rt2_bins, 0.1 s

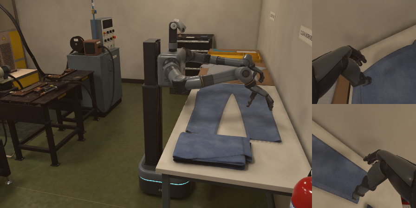R 640 -433 993, 1 1 -100, 100 -1 1, 96, tips 17 -13 122, 29 106 123, 6 107 125, -18 107 121. L 717 400 893, 1 0 -100, -95 -32 -1, 47, tips 17 -15 124, 26 -79 125, 6 -79 124, -15 -79 121. Base. Camera 424 -1953 1590, -24 90 -37, 97 25 -2

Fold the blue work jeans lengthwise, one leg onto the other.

0 131 127 125 128 128 128 0 128 129 128 128 127 128 128 127 128 128 127 128 128 128 128 128 128 128 131 128 128 128 128 128 128 128 128 128 128 128 128 128 128 128
